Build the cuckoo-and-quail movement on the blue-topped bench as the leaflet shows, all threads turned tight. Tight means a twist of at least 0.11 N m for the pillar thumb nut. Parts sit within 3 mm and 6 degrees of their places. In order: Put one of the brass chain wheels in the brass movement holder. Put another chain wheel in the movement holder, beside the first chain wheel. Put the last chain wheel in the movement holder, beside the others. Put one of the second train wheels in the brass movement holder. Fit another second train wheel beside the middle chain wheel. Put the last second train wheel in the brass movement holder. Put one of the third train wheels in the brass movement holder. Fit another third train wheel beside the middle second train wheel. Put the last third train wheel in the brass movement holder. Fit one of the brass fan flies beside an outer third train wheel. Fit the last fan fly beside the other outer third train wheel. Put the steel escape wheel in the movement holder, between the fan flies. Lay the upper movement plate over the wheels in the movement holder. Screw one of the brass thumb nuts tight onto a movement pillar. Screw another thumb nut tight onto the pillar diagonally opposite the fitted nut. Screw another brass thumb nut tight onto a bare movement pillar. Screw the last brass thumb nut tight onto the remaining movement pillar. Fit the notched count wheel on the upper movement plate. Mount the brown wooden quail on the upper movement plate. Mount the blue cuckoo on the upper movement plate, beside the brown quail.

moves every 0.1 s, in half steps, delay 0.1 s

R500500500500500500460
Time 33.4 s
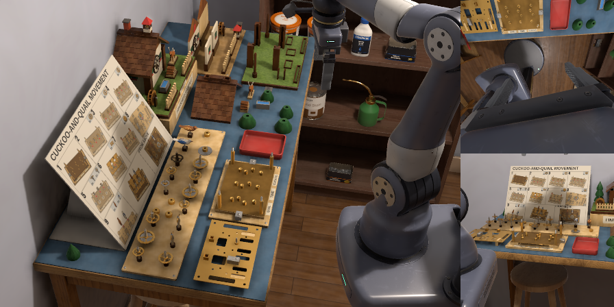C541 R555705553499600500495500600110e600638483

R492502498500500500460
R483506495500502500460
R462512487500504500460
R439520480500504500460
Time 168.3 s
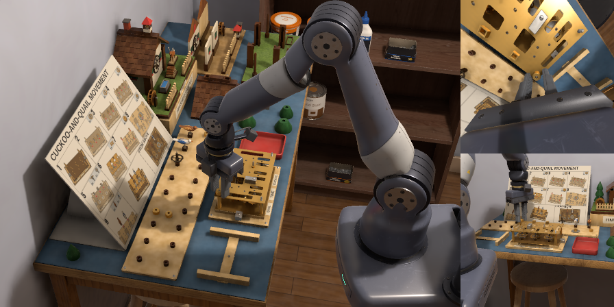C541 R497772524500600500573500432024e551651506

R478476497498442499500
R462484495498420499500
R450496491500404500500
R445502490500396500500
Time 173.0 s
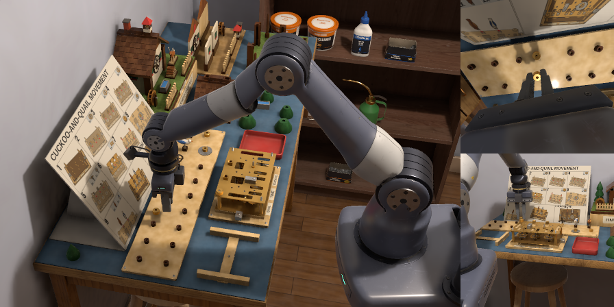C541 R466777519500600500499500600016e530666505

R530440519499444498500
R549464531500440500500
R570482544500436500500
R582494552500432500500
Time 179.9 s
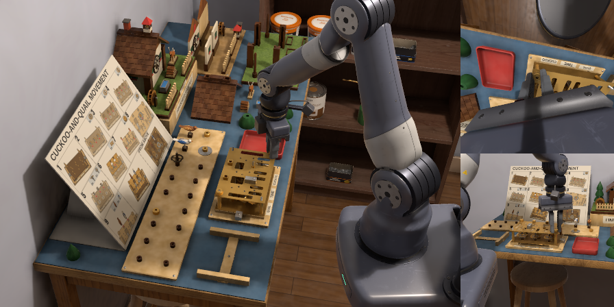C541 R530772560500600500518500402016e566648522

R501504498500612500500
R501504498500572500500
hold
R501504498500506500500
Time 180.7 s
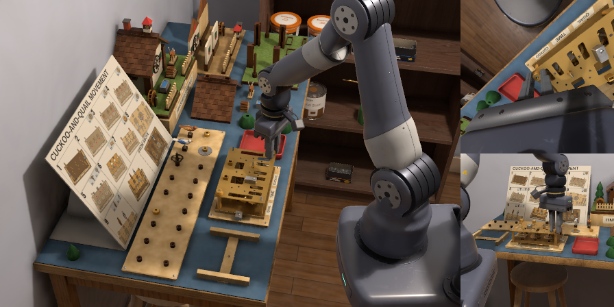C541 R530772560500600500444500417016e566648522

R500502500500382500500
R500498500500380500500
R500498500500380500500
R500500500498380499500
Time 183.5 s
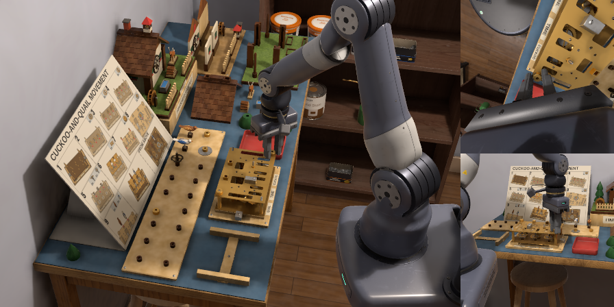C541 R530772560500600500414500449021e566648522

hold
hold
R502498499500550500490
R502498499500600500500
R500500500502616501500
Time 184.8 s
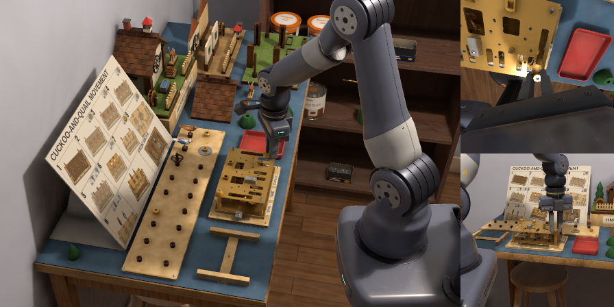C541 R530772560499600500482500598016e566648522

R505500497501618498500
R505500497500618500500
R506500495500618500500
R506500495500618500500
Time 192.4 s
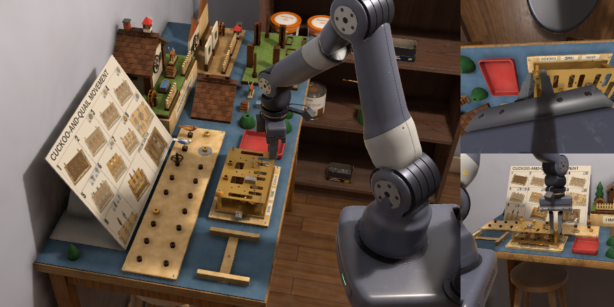C541 R530773560500600500495500400016e566649522

R501498498502568501500
R501498498500526500500
hold
hold
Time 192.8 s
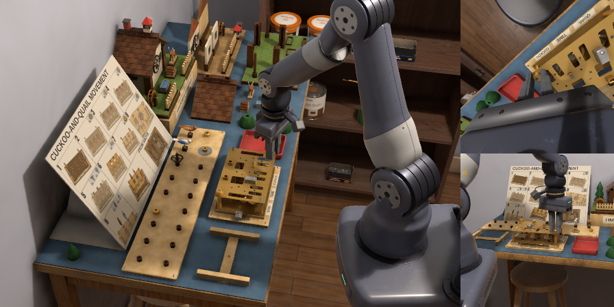C541 R530773560500600500444500417016e566649522

R501498498500450500510
R501498498500400500505
R501500498500380500500
R500500500498380499500
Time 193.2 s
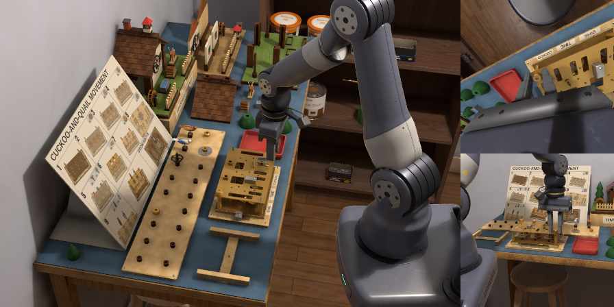C541 R530773560500600500466500406023e566648522

R500500500498378499500
R500500500498382499500
R500500500500382500500
R500498500499382502500
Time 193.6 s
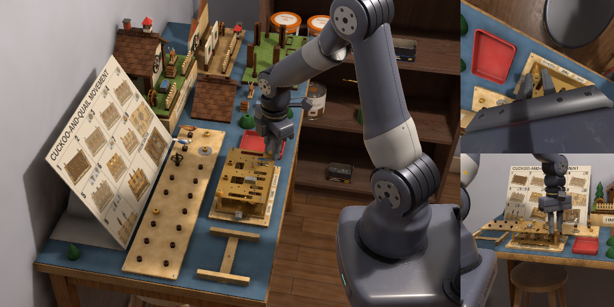C541 R530773560500600500553500415021e566649522

R502498499498380501500
R502500501498382499500
R500500500500380500500
R500500500500380500500
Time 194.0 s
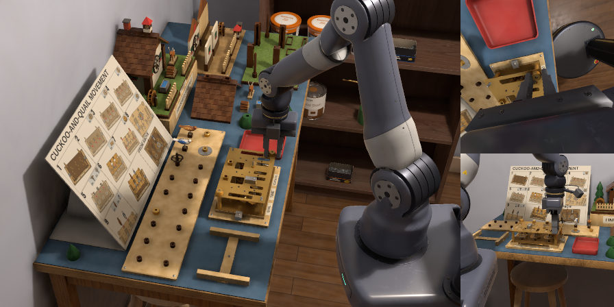C541 R530773560500600500600500500021e566649522

R501498498500378500500
R500498500498380499500
R500500500498382499500
R500500500500380500500
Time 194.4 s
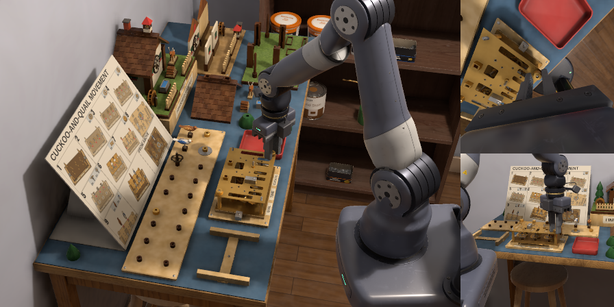C541 R530773560500600500571500570021e566648522

R501500498500380500500
R502498499500380500500
R502500501498380499500
R500500500498380499500
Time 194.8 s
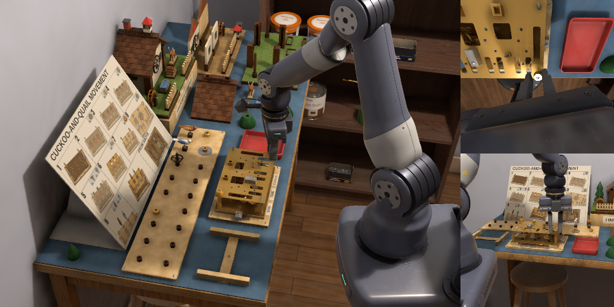C541 R530773560500600500489500599021e566648522

R500500500500380500500
R500498500499380502500
R500498500498380501500
R500500500500382500500
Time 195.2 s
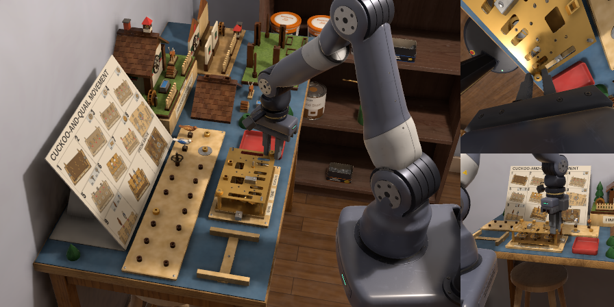C541 R530773560500600500410500543021e566649522

R501500498500380500500
R501498498500388500500
R502498501500428500500
R502500501500476500500
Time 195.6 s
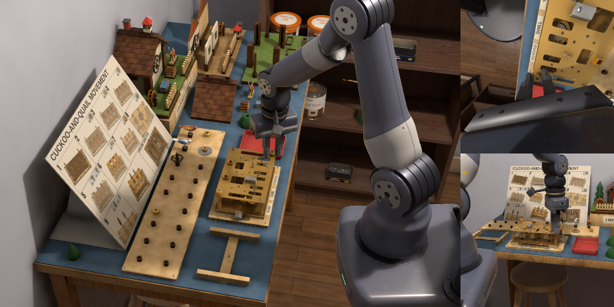C541 R530773560500600500405500468021e566648522

hold
hold
R500500500500550500490
R501500498500600500500
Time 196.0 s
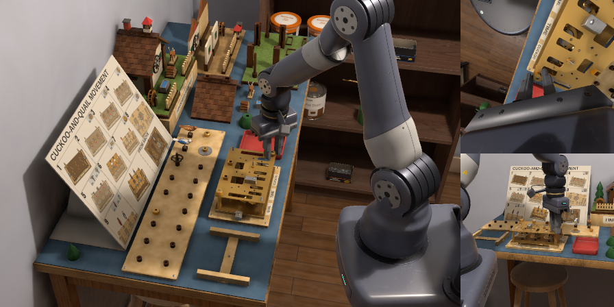C541 R530773560500600500414500449021e566649522

R501500498500618500500
R502498501502618501500
R502498501502620501500
R502498501501620498494
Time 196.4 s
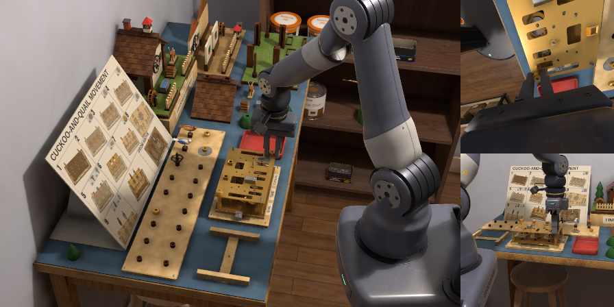C541 R530773560500600500404500527016e566649522

R502498499501620498500
R504498499500618500500
R504498499500622500500
R504500499501618498500
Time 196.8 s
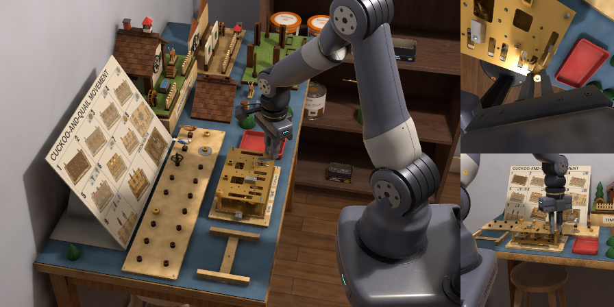C541 R530773560500600500462500592016e566649522

R505500497501620498500
R505500497500620500500
R505500497500620500500
R505500497500620500500
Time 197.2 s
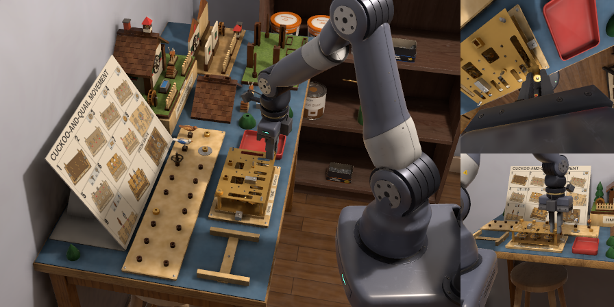C541 R530773560500600500538500592016e566649522

R504500495498620499500
R504500495498620499500
R504500495500620500500
R504500495500622500500
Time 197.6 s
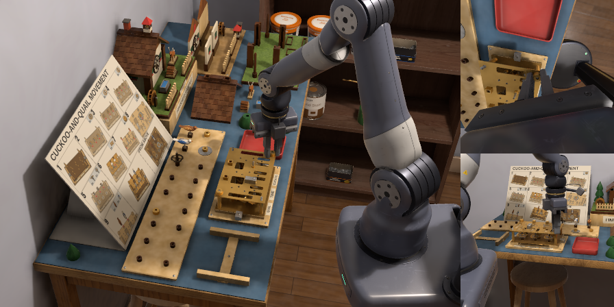C541 R530773561499600500596501529016e566649522

R502500494498622499500
R502500494498620499500
R501500496500622500500
R501500496500620500500
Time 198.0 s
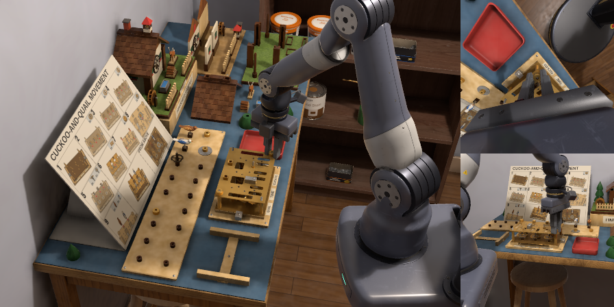C541 R530773560500600500575500434016e566649522

R499500496500618500500
R499500496500618500500
R499500498500618500500
R499498498500610500500
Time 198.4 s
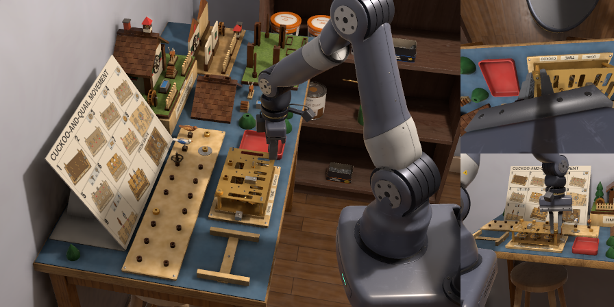C541 R530773560500600500494500400016e566649522

R501498498500572500500
hold
hold
hold
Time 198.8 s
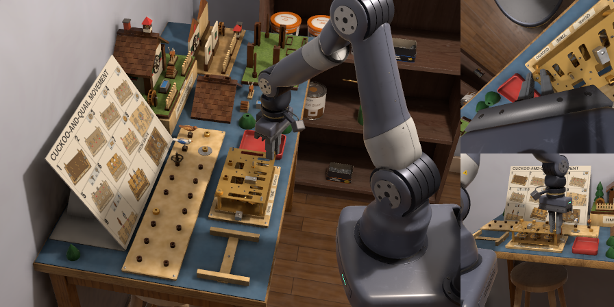C541 R530773560500600500444500417016e566649522

hold
hold
R501498498
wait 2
R501498498500452500510
R501498498500402500505
R501498498500380500500
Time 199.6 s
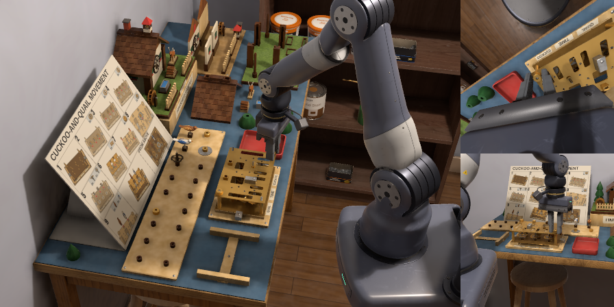C541 R530773560500600500466500406022e566649522

R500498500500378500500
R500500500500380500500
R500500500498380499500
R500500500498382499500
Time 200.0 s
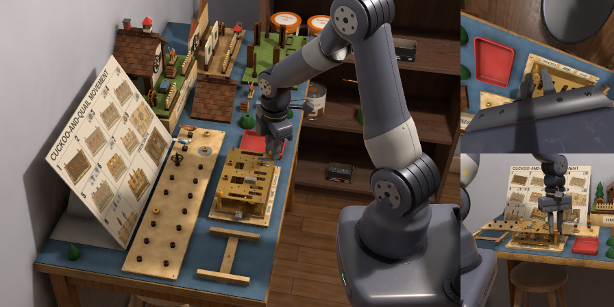C541 R530773560500600501553500415021e566648522

R500498500498380501500
R502498499499380502500
R502500501500382500500
R500500500500380500500
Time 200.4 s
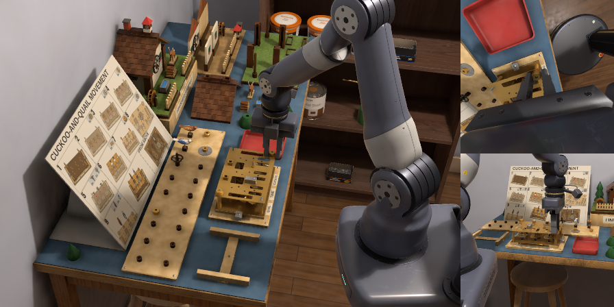C541 R530773560500600500599500489021e566648522

R500500500498382499500
R501498498500380500500
R501500498500380500500
R500500500500380500500
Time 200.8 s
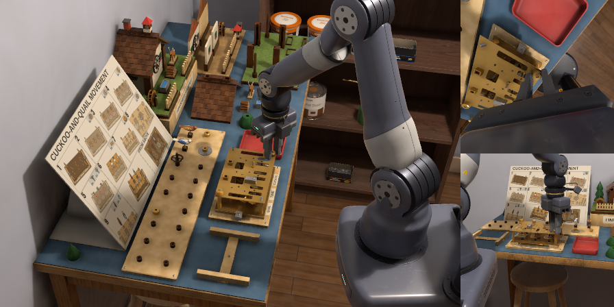C541 R530773560500600500571500571021e566648522

R500500500498380499500
R500498500498380499500
R502498501500380500500
R502500501500378500500
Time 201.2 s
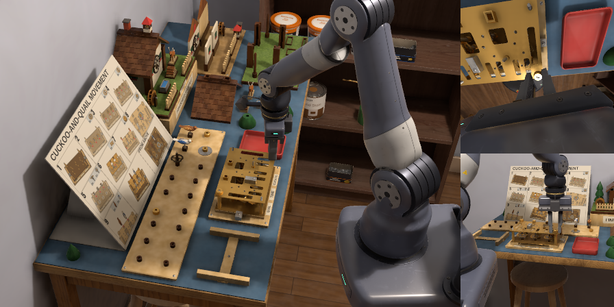C541 R530773560500600500489500599021e566649522

R501500498500380500500
R501500498498380499500
R500498500498382499500
R500498500500382500500
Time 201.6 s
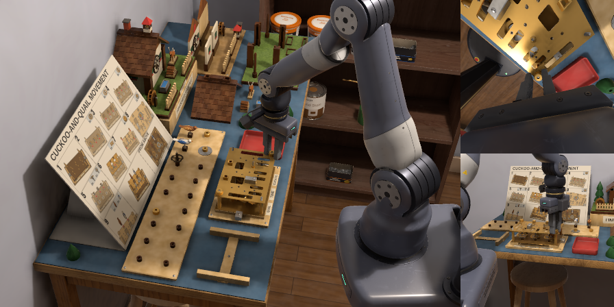C541 R530773560500600500416501554021e566649522

R501500498499380502500
R502500499499380502500
R502500501500388500500
R500498500500430500500
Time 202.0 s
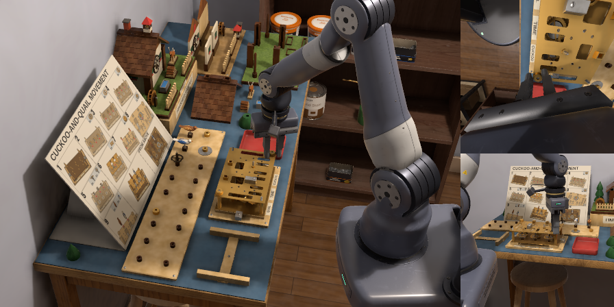C541 R530773560500600500405500469021e566648522

R500500500500472500500
R500500500500496500500
hold
R500498500500510500480
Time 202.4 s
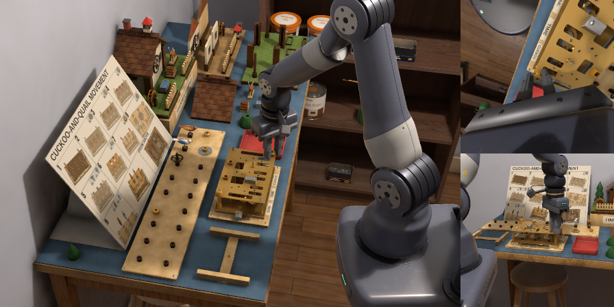C541 R530773560500600500414500449021e566648522

R500498500500550500500
R500500500500594500500
R500500500500616500500
R502500501500620500500
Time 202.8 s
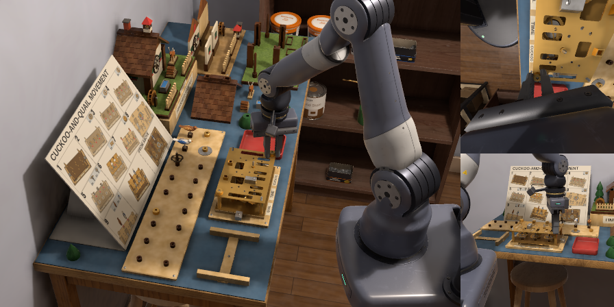C541 R530773560500600500400500494016e566649522

R502500499502618501500
R502500499502618499500
R504500499501622498500
R504500499500622500500
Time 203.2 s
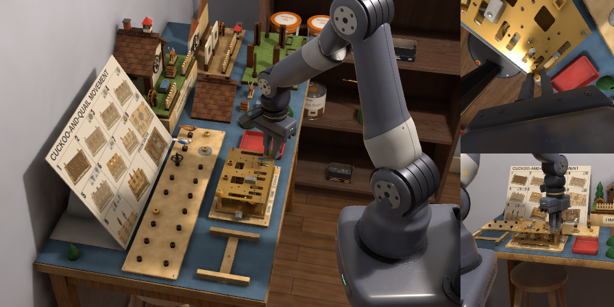C541 R530773560500600500425500566016e566648522

R505500497500620500500
R505500497500620500500
R505500497500618500500
R506500495501620498500
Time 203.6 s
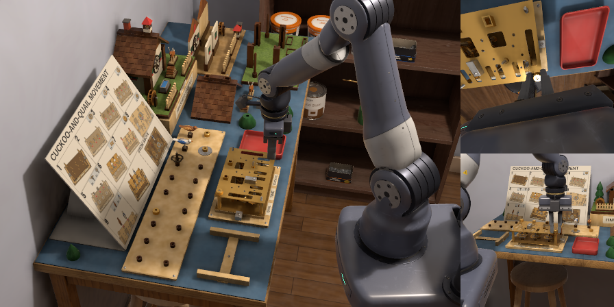C541 R530773560499600500517500599016e566648522

R506500495499618498500
R506500495498620499500
R506500495500622500500
R504500493500622500500
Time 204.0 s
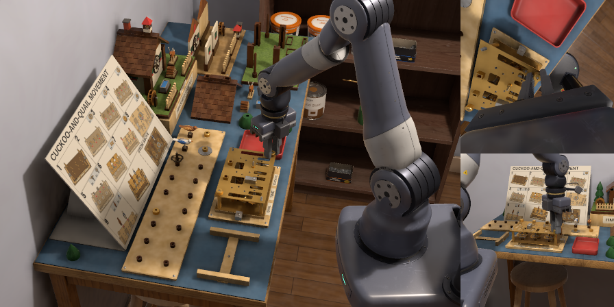C541 R530773560499600501587500549016e566649522

R504500495500620500500
R502500499500620500500
R502500499500622500500
R502500499500624500500
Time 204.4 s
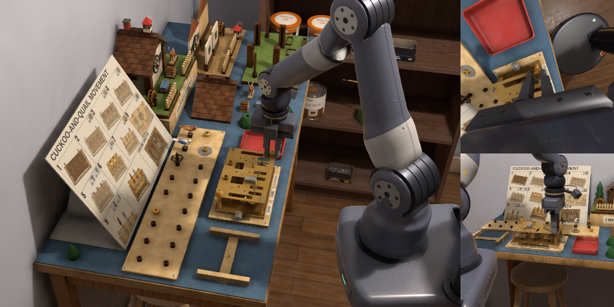C541 R530773560500600500593501464016e566648522

R504500499500624500500
R504500499500612500500
R505500497498572499500
R503500497498528499500
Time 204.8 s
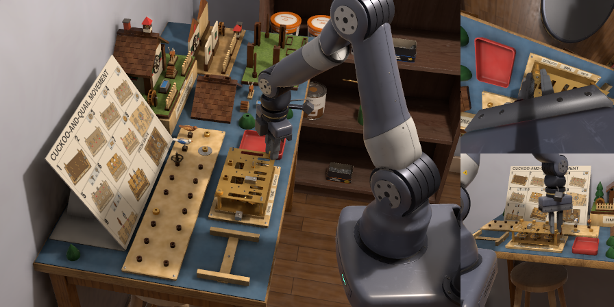C541 R530773560499600501535501406016e566648522

hold
hold
R503500497501542498500
R503500497501578498500
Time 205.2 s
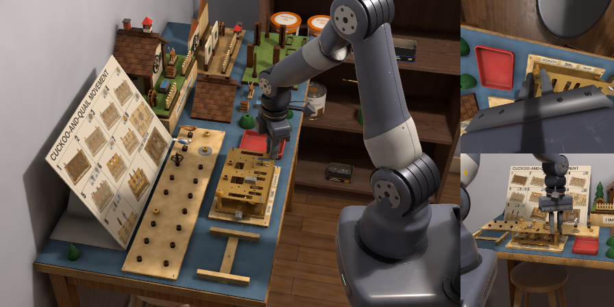C541 R530773560500600500526500404016e566649522

R501500496500558500500
R501498496500522500500
hold
hold
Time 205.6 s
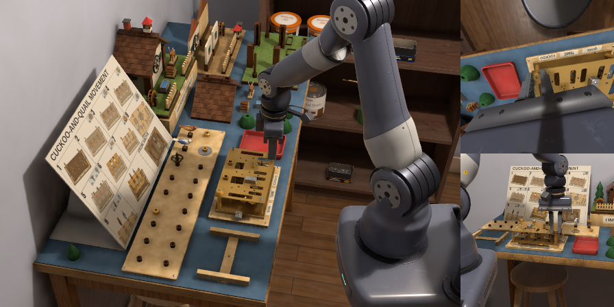C541 R530773560500600501493501400016e566648522

R501498496498500499510
R501498496498500499509
hold
hold
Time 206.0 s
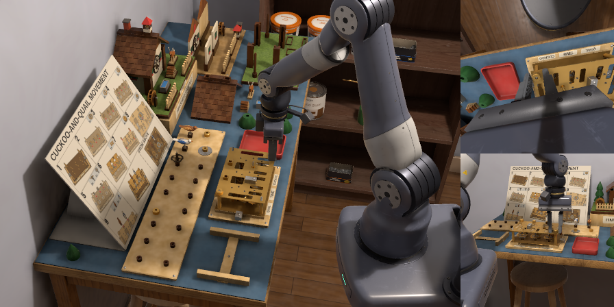C541 R530773560500600500492500400025e566648522

hold
R502490501500492500500
R500478500500484500500
R489472495500470500500
R475474486500454500500
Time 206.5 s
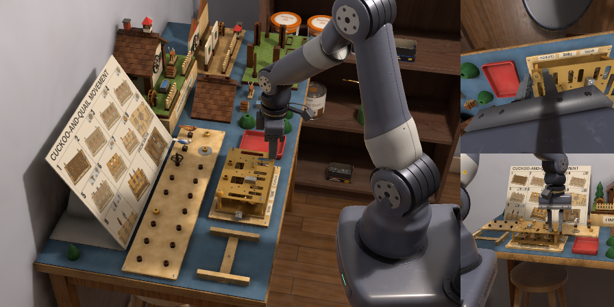C541 R530771560500600500496500400025e567648521

R454486473500436500500
R432496463500418500500
R419502457500408500500
R416502454498404501500
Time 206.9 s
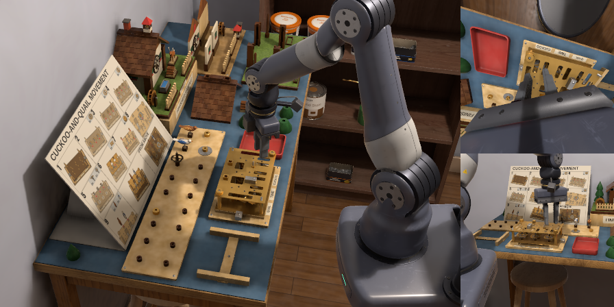C541 R520767555500600500544500410025e564648517

R414502453498398501500
R414502453500398500500
R414500453500400500500
R412500453498400499500
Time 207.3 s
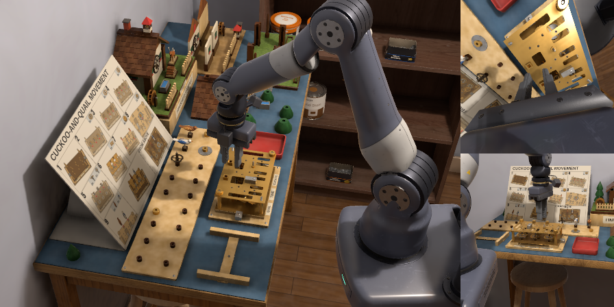C541 R502767545500600501593500464025e554651514

R412502453498400501500
R416502454498400501500
R416502454500400500500
R414502453499398502500
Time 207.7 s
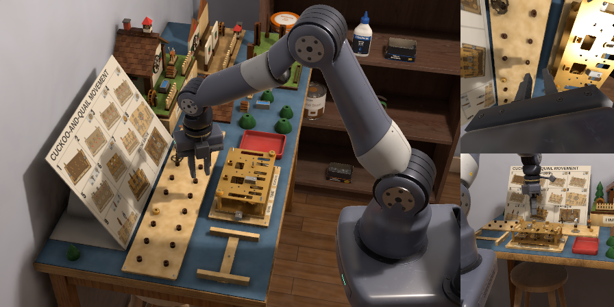C541 R483768534500600500593500538025e544657511

R417502456498404501500
R425502458498410499500
R439506467500426500500
R457514477499446502500
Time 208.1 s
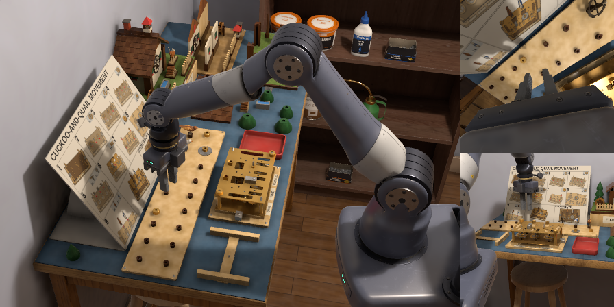C541 R464768524501600500545500589025e533665507

R477532487499470502500
R492550493500488500500
R500548500
R502532501
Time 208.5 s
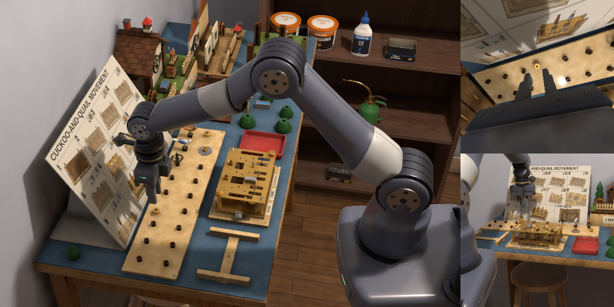C541 R458774521500600500520500598025e526671506

R502518501
hold
R504502501
hold
